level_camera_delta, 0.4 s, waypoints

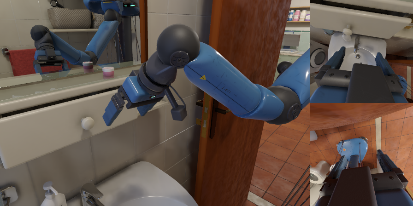R 692 439 1052, 0 100 0, 72 0 69, 94. L -71 206 451, -50 76 41, 71 9 70, 94. Camera 1450, 0 37 93, 100 0 0

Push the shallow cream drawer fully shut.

done
